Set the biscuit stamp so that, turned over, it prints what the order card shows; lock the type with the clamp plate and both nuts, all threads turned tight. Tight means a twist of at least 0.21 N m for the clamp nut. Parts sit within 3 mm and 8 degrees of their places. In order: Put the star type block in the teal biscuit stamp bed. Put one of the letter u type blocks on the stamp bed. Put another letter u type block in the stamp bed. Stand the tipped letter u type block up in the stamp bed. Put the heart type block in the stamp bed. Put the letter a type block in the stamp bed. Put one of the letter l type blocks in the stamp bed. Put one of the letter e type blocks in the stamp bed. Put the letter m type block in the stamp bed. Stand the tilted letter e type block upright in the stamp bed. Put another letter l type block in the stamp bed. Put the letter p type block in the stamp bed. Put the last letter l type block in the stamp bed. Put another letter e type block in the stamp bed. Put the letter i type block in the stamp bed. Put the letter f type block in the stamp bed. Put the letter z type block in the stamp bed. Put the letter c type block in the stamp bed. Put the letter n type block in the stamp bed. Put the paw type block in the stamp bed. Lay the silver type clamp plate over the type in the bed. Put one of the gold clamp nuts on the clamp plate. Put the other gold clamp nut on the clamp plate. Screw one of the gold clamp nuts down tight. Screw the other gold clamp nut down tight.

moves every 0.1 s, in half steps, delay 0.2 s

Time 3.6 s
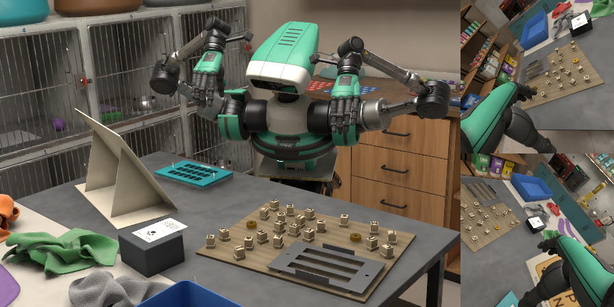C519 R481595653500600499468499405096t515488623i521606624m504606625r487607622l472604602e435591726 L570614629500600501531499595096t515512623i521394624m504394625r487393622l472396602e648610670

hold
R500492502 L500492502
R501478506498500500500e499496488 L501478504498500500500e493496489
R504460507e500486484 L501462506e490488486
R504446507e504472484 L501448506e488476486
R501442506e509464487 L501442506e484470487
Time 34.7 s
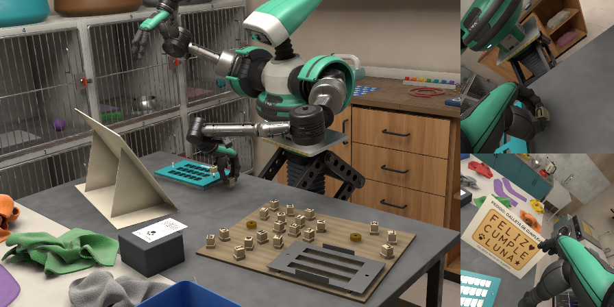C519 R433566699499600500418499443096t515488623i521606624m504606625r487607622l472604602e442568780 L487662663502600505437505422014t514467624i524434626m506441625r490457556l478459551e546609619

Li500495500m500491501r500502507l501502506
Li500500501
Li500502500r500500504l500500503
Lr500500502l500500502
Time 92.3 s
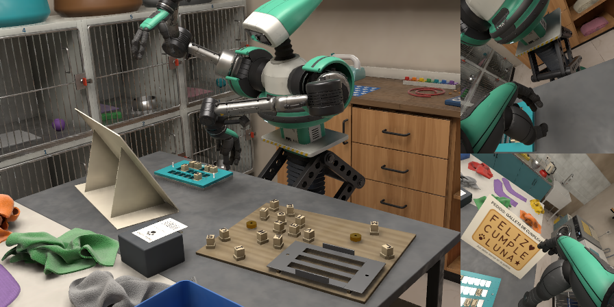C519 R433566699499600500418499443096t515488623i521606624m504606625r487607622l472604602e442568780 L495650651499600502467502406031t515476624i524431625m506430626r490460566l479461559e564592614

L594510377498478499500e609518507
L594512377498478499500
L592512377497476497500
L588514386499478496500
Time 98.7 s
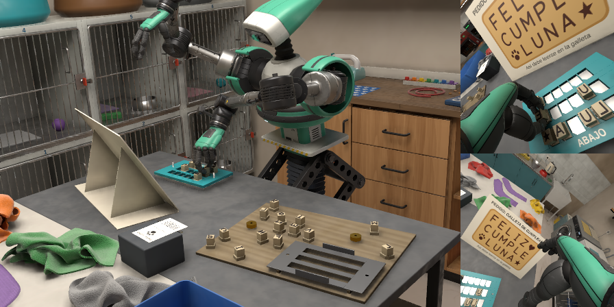C519 R433566699499600500418499443096t515488623i521606624m504606625r487607622l472604602e442568780 L468660680499600499563502578015t515468624i524439625m507438625r490457556l478459551e527589630

L502506500
hold
L502506501
L501506504
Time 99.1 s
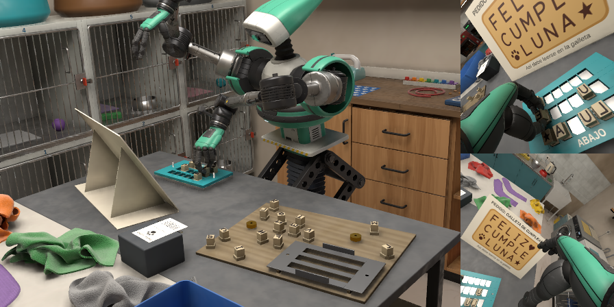C519 R433566699499600500418499443096t515488623i521606624m504606625r487607622l472604602e442568780 L468660680499600499563502578015t515468624i524439625m507438625r490457556l478459551e527589630

hold
L499508502
L500508500
Lt504484495
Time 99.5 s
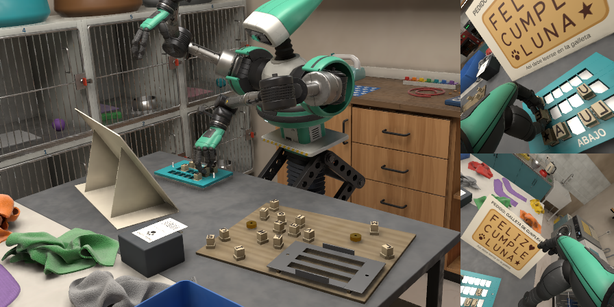C519 R433566699499600500418499443096t515488623i521606624m504606625r487607622l472604602e442568780 L468660680499600499563502578015t515468624i524439625m507438625r490457556l478459551e526590630

hold
hold
L500504502t502492498i499504499m499505498
L500502502t499500500i500501500m500501500
L500502502500502498500t500501500i500499500m500499500
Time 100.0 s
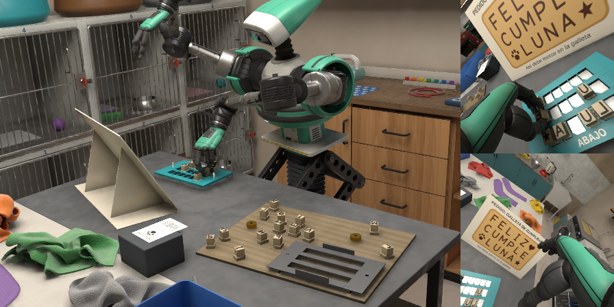C519 R433565699499600500418499443096t515488623i521606624m504606625r487607622l472604602e442568780 L468661680499600499563502578015t515468624i524439625m507438625r490457556l478459551e527590630

Lt500501500i500498500m500498500
L500500500t500501500i500497500m500498500
L500496500t500502500i500497500m500497500
L500482500500498500500t500503500m500496500e500488502
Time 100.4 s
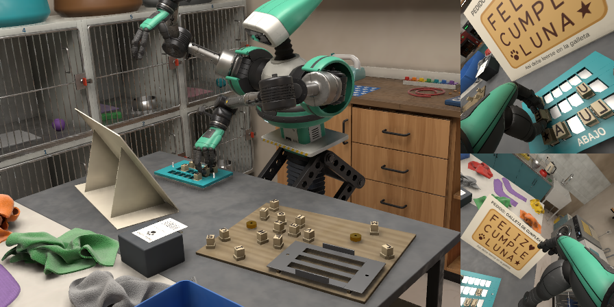C519 R433566699499600500418499443096t515488623i521606624m504606625r487607622l472604602e442568780 L468661680500600498564501577019t515471624i524437625m506437625r490457556l478459551e526590630

L500468498t500502500i500498500e506480499
L502456483t500504500i500496500m500496500r500501502l501502503e522476488
L505454462500498500500r500502506l500502505e538478478
L511464429500494500500r500502504l500501504e561482464
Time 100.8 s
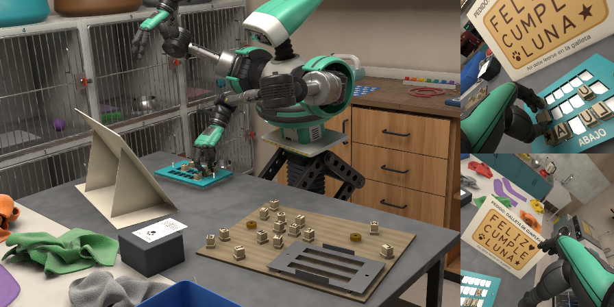C519 R433566699499600500418499443096t515488623i521606624m504606625r487607622l472604602e442568780 L468657680500600498563501578025t515473624i524434626m506433625r490457556l478459551e528587629

L518480400502490500500r500503504l500501502e581496454
L526490376500488500500r500502504l500500502e602502449
L536496367500488500500e616510452
L546496364500488500500e621510463
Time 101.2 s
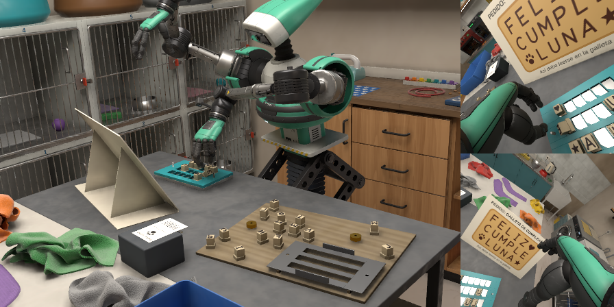C519 R433565699499600500418499443096t515488623i521606624m504606625r487607622l472604602e442568780 L470650664500600499559501581030t515476624i524431626m507430625r490460562l478461555e543585621

L553496369500488500500r500499501l501500502e623512472
L559496375500488500500r500499501
L567498382500488500500r500499501
L574500386500486500500r500500501l500500502
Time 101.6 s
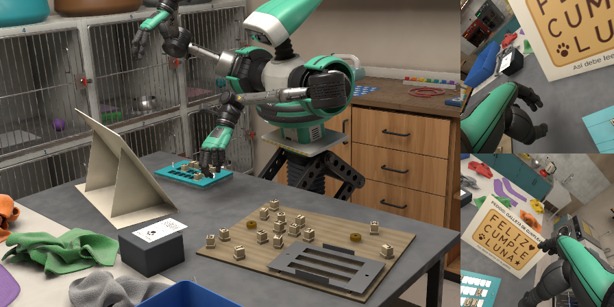C519 R433566699499600500418499443096t515488623i521606624m504606625r487607622l472604602e442568780 L478650641500600500553500585030t515476624i524431626m507430625r490461564l478461557e562586615

L584500392498486500500r500500501
L591502398498486500500
L597502403498488500500
L605502409500488500500
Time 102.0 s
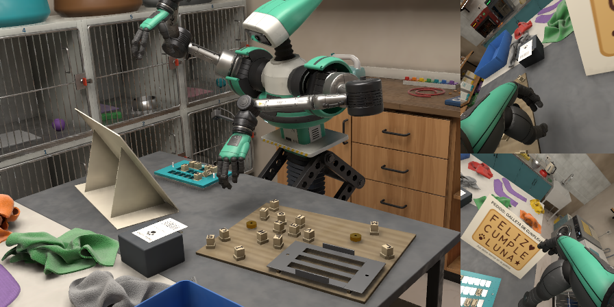C519 R433566699499600500418499443096t515488623i521606624m504606625r487607622l472604602e442568780 L495650615500600500544500590030t515476624i524431626m507430625r490460566l479461560e592595617

L614502413500488498500
L622504419500486498500e602542567
L629506423500486500500e596544575
L635506430500486500500e587550583
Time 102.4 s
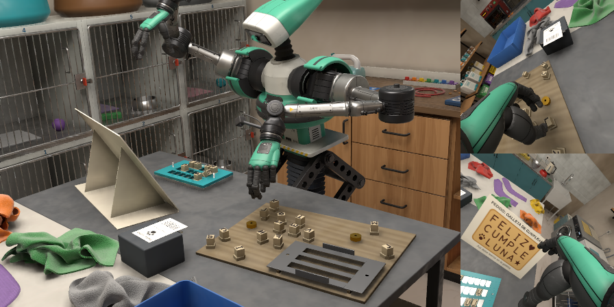C519 R433566699499600500418499443096t515488623i521606624m504606625r487607622l472604602e442568780 L517650596500600500537500593030t515476624i524431626m507430625r490460566l479461560e614603627

L644506434500488498500
L652508440500488500500
L658510447500488500500e557534595
L654512456500488500500e545526587
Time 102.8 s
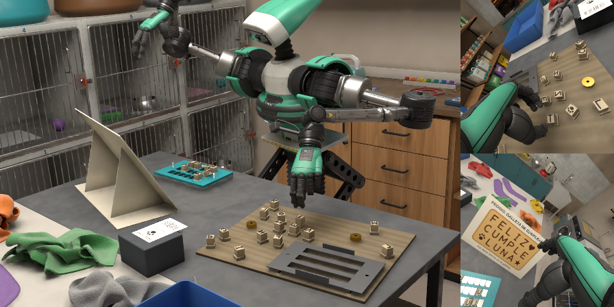C519 R433566699499600500418499443096t515488623i521606624m504606625r487607622l472604602e442568780 L545652582500600500528500596030t515476624i524431626m507430625r490460566l479461560e631611645

L641514464500488498500e531522573
L613514473500492498500
L578514482500494500500
L541510491
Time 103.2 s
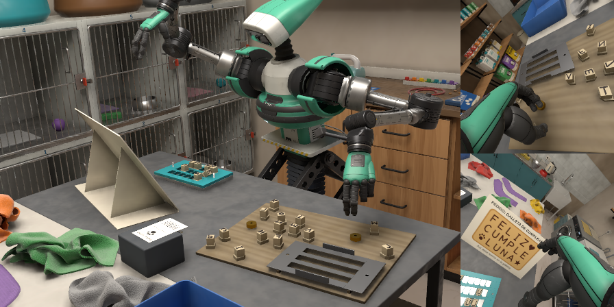C519 R433565699499600500418499443096t515488623i521606624m504606625r487607622l472604602e442568780 L575654574500600500520500598030t515476624i524431626m507430625r490460566l479461560e638616660

hold
hold
hold
hold
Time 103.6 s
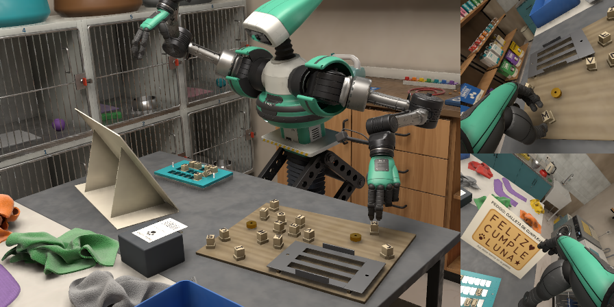C519 R433566699499600500418499443096t515488623i521606624m504606625r487607622l472604602e442568780 L582656572500600501519500598030t515476624i524431626m507430625r490460566l479461560e639616663

L499518496500502498500
L500534492i500501500
L500540492t501495499i500503499m500503499r500500499l500500499
L499534496498500499500t500498500i500503500m500502500r499500500l501500500e498508500
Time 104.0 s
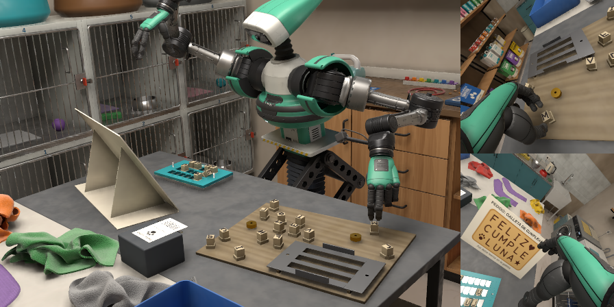C519 R433566699499600500418499443096t515488623i521606624m504606625r487607622l472604602e442568780 L582657572500600500519500598030t515476624i524431626m507430625r490460566l479461560e639616662

L500520500t500493500i500507500m500508500
Lt500498500i500502500m500502500
Lt501494499i500502499m500503499r500500499l500500499
Lt500499500i500502500m500502500r501500500l500501500
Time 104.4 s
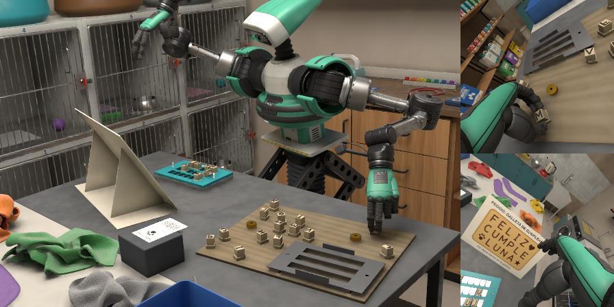C519 R433566699499600500418499443096t515488623i521606624m504606625r487607622l472604602e442568780 L582664571501600499520500598021t515471624i524436625m507435625r490460566l479461560e639617662

Lt500497500i500504500m500504500
Lt500503501m500499501
Lt500498500i500501500m500501500l500499500
Lt501491497i499502499m500503498r500499498l500499498
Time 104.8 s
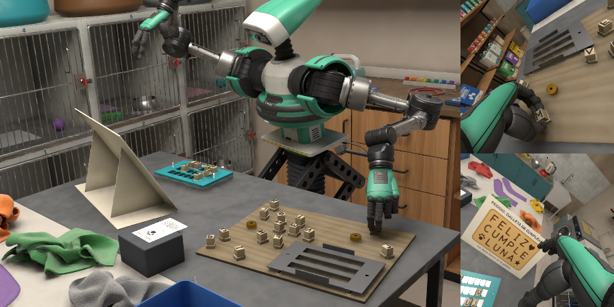C519 R433566699499600500418499443096t515488623i521606624m504606625r487607622l472604602e442568780 L582664571501600499520500598018t515470624i524438625m507437625r490460566l479462560e639617662

Lt502483495i499505498m499507497r500500497l501500497
L500498500t502483495i499507498m499508497l501500497
L500486500r500500497
L496468501i499508497m500508497r499500497l501500497
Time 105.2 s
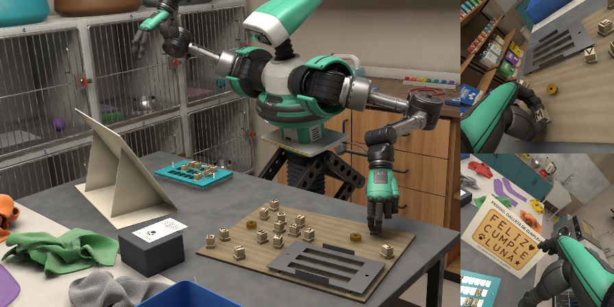C519 R433566699499600500418499443096t515488623i521606624m504606625r487607622l472604602e442568780 L582664571501600499520500598016t515468624i524438625m506437625r491460564l479461558e639617662

L477442506500502500500
L454428512500504500500t501486495r500500497l500500498e491492473
L415442524502506500500t501485495l500500498e485488456
L385470534502508500500r500499497e477484442
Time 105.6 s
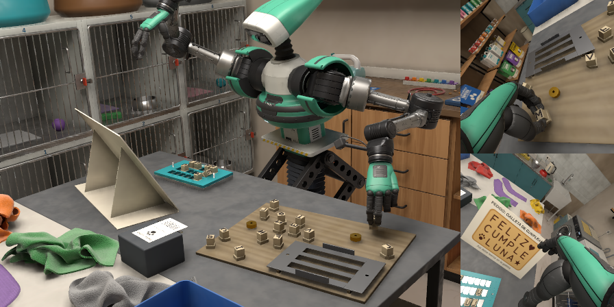C519 R433565699499600500418499443096t515488623i521606624m504606625r487607622l472604602e442568780 L579656571501600499520501598015t515468624i524438625m506438625r490460561l479461555e638615660

L359490545500510500500e465478427
L344494552500510500500l500499499e453476415
L340494560500512500500e439468406
L345494565500512502500r500499499l500499499e429460407
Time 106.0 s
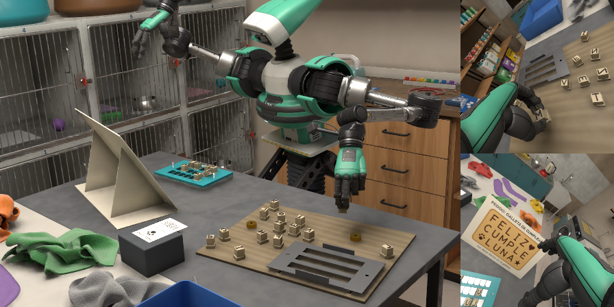C519 R433566699499600500418499443096t515488623i521606624m504606625r487607622l472604602e442568780 L555650579501600499526500597015t515468624i524438625m506438625r490460558l479461553e631612646

L355498570500512502500e417456412
L362498575500512500500
L368498579500512500500r499499499l500499499
L373500584502512501500
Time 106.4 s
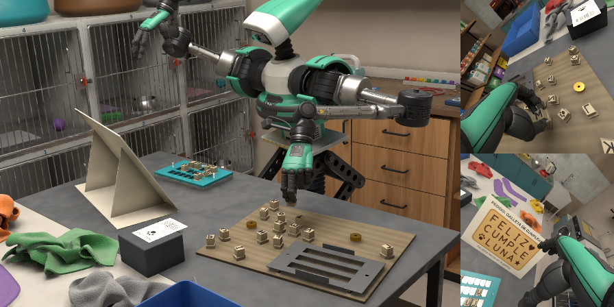C519 R433566699499600500418499443096t515488623i521606624m504606625r487607622l472604602e442568780 L525649592501600499533500594015t515468624i524438625m506438625r490459557l479460552e615603628

L380500589502512501500
L386500593500512502500e376456458
L393500598500512500500e373458471
L400500600500512500500e370462484
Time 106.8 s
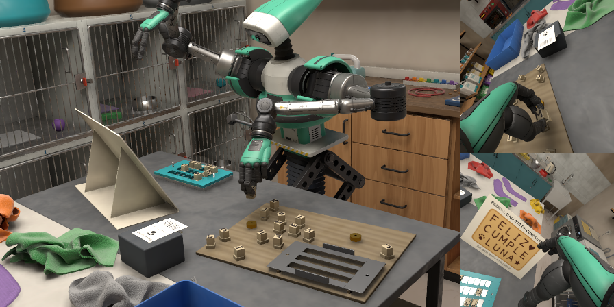C519 R433566699499600500418499443096t515488623i521606624m504606625r487607622l472604602e442568780 L500650609501600500541500591015t515468624i524438625m506438625r490458556l478459551e591594616

L406502607500514502500e375474495
L413502611500514502500e374476508
L421502617500512502500
L426502620500512500500
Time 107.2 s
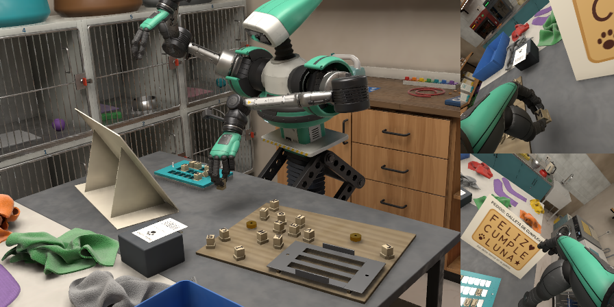C519 R433566699499600500418499443096t515488623i521606624m504606625r487607622l472604602e442568780 L480650630501600499549500587015t515468624i524438625m506438625r490458556l478459551e565588615

L435508624500512500500e379496537
L440506629502512500500e384492548
L446508634502512501500e389498558
L452506636500512502500e397502564
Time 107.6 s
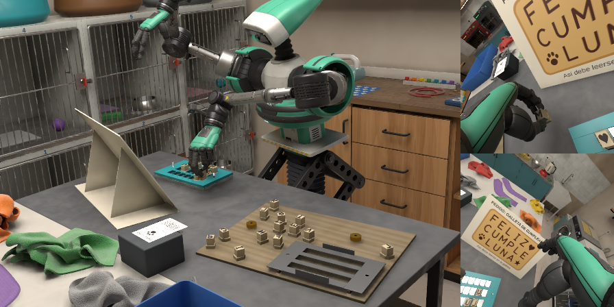C519 R433566699499600500418499443096t515488623i521606624m504606625r487607622l472604602e442568780 L465651654501600499556500583015t515468624i524438625m506438625r490458556l478459551e540586622

L464512631500512502500e404510570
L471510619500510502500e419508570
L481514594500508500500e440510557
L488512565e460506543
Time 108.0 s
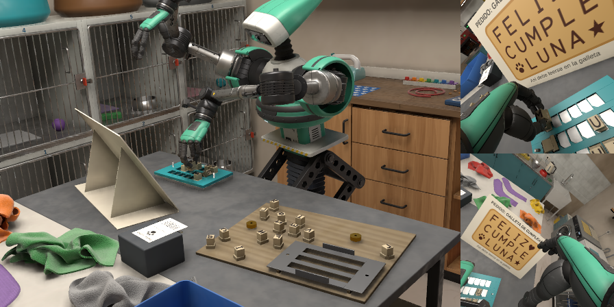C519 R433566699499600500418499443096t515488623i521606624m504606625r487607622l472604602e442568780 L456653681501600499562500578015t515468624i524438625m506438625r490458556l478459551e520587636

L494510534502502500500
hold
hold
hold
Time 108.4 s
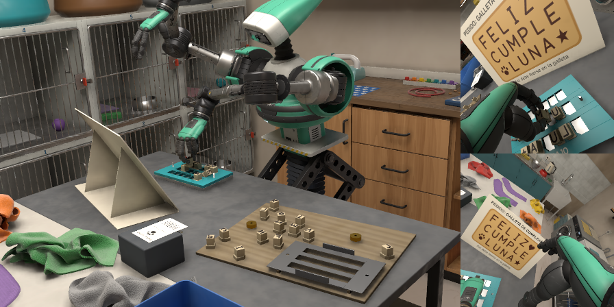C519 R433566699499600500418499443096t515488623i521606624m504606625r487607622l472604602e442568780 L454655693501600500564500577015t515468624i524438625m506438625r490458556l478459551e515588642

hold
L502506500497500503500
L503514497495500503500
L504522499
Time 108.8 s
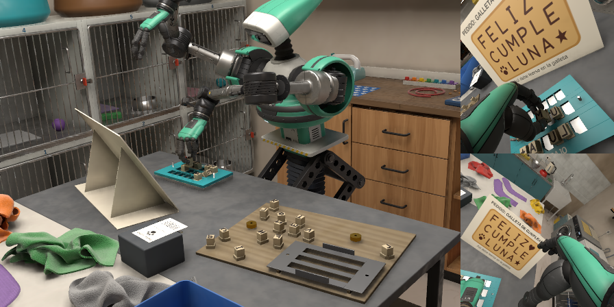C519 R433566699499600500418499443096t515488623i521606624m504606625r487607622l472604602e442568780 L454655693501600500564500577015t515468624i524438625m506438625r490458556l478459551e515588642

L502524500498500500500
L500522500
L500518500
hold
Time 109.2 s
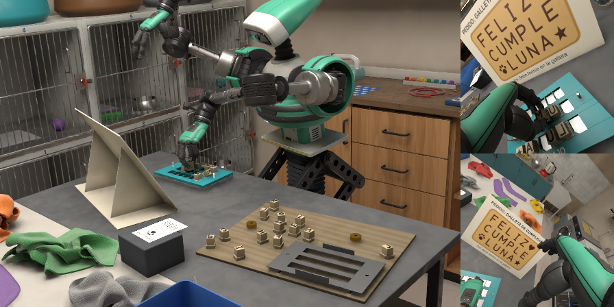C519 R433566699499600500418499443096t515488623i521606624m504606625r487607622l472604602e442568780 L454660692499600497564502576015t515468624i524438625m506438625r490458556l478459551e514590643

hold
hold
hold
hold
L500502500t500492498i499504499m500504499
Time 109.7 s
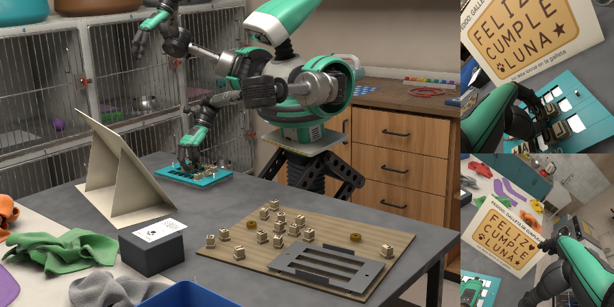C519 R433566699499600500418499443096t515488623i521606624m504606625r487607622l472604602e442568780 L454661692499600497564503576015t515468624i524438625m506438625r490458556l478459551e514591643

L500504500t500499500i500501500m500501500
L500504500t500501500i500499500m500499500
L500502500500502500500t500501500i500498500m500498500
L500500500t500502500i500497500m500498500
L502496500500498500500m500498500
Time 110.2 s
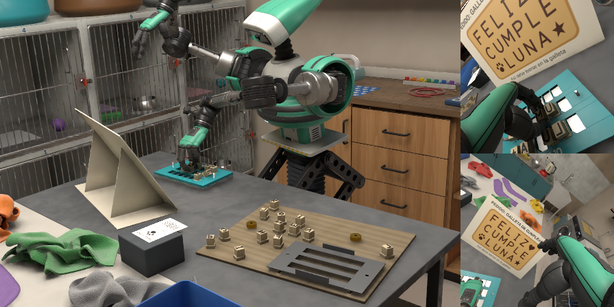C519 R433566699499600500418499443096t515488623i521606624m504606625r487607622l472604602e442568780 L454662692499600497565503576019t515470624i524437625m507436625r490458556l478459551e514591643

L502482500i500499500
L500466500500500500500t500502500m500498500
L501450498500514500500t500504500i500497500m500496500r500500503l500500502
L507444496500528500500t500504500i500496500r500501504l500501503e530462474
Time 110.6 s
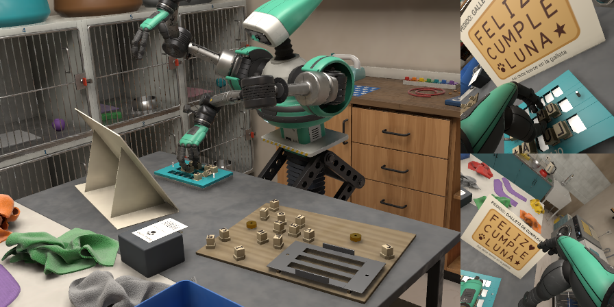C519 R433566699499600500418499443096t515488623i521606624m504606625r487607622l472604602e442568780 L454659692499600497564503577022t515471624i524435625m507434625r490458556l478459551e514590643

L512454491500550500500r501503505l501502506
L515474488500572500500t500502500r500501506
L518488483500592500500l500500503e587494428
L522492482500604498500r500499503l500500502
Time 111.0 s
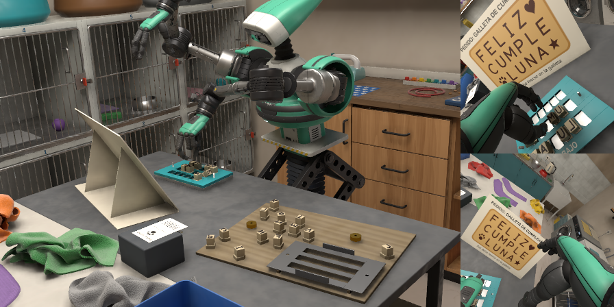C519 R433566699499600500418499443096t515488623i521606624m504606625r487607622l472604602e442568780 L456650691499600498585502552030t515475624i524431625m507431625r490460562l479461556e523584634

L522492480501606498500r500500502l500500502
L522494482501606498500r500500502e589502452
L518494483502598500500e570498468
L515494486502588501500e546506480
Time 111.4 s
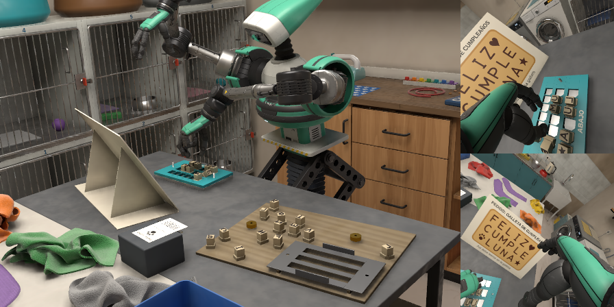C519 R433566699499600500418499443096t515488623i521606624m504606625r487607622l472604602e442568780 L460649687499600498598500483030t515476624i524431625m507431625r490460565l478461559e542585622

L513496486502582500500e525526485
L513496486502582500500e511556487
L515498486501586498500e498576490
L518500483500592498500
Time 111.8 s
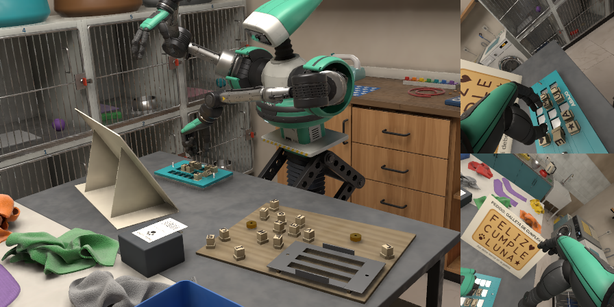C519 R433565699499600500418499443096t515488623i521606624m504606625r487607622l472604602e442568780 L463648684498600500572501431030t515476624i524431625m507431625r490460566l478461559e548589618

L518502483498602499500
L520502482498610500500
L521504484500612498500e436518531
L521504484500606498500e436506533
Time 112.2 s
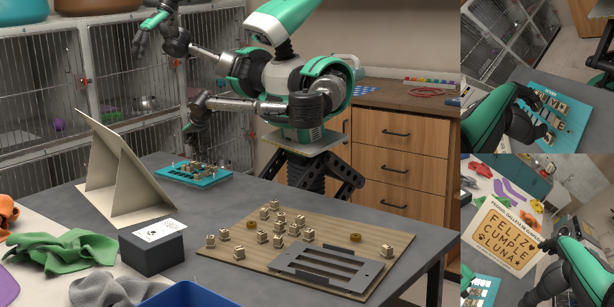C519 R433566699499600500418499443096t515488623i521606624m504606625r487607622l472604602e442568780 L467648681499600500512500401030t515476624i524431625m507430625r490460566l478461559e542601620

L519506485498598499500e441496534
L515510486496580499500e448492532
L510510489496560499500e461490526
L507510494498536499500
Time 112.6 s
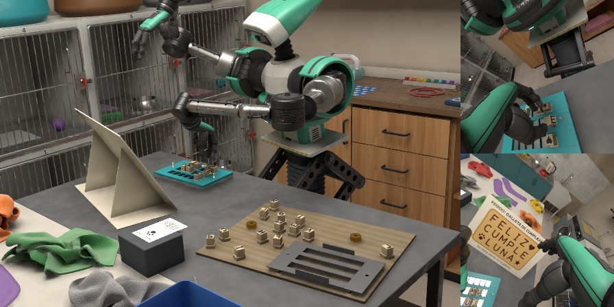C519 R433566699499600500418499443096t515488623i521606624m504606625r487607622l472604602e442568780 L471649678499600501453501412030t515476624i524431625m507430625r490460566l478461559e533602625

hold
hold
L500500500498500500500
hold
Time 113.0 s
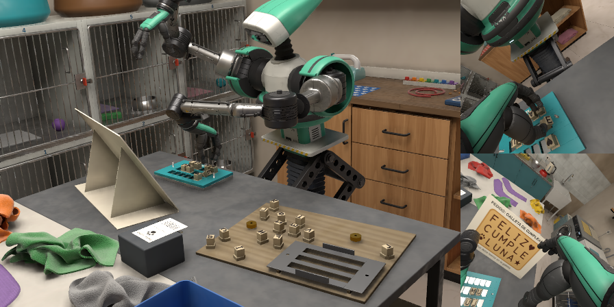C519 R433566699499600500418499443096t515488623i521606624m504606625r487607622l472604602e442568780 L472651677500600501435500424030t515476624i524431625m507430625r490460566l478461559e528601628

L500500500500500502500t500498500i500502500m500502500
L502502500506498509500t501497499i500501500m500502499
L505506497515498519500t501491498i499503499m500505498r500500498l501500499
L509512494527498532500t500499500i499500500m500501500r500501500l501500500
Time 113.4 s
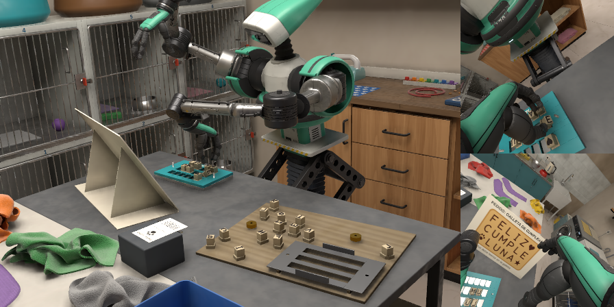C519 R433566699499600500418499443096t515488623i521606624m504606625r487607622l472604602e442568780 L472651677498600502435500424028t515475624i524432625m507432625r490460566l478461559e529601627

L510516491538496542500t500495500i499503500m500503500r500500499l501500499
L510520491544494549500t501491498i500505499m499505499r500500497l500500497e601544458
L511520493542496549500t500501500i501499500m499500500r500500501l500500501e599540466
L507516496533496541500t500506501i501498501m500497501
